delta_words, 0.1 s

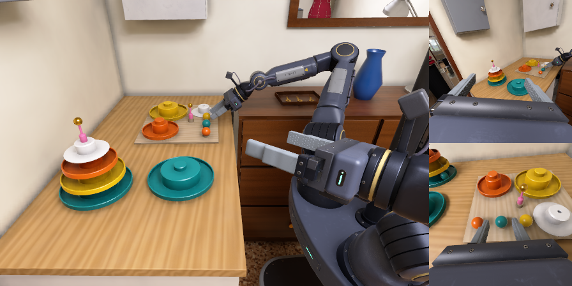R -9 449 982, -80 60 -4, -4 0 100, 50. L 91 199 328, -74 7 67, 66 28 70, 110. Base. Camera 526, -1 52 86, 100 1 0

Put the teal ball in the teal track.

R left 17 down 26 near 1 tipaway 0 L right 0 B500500500
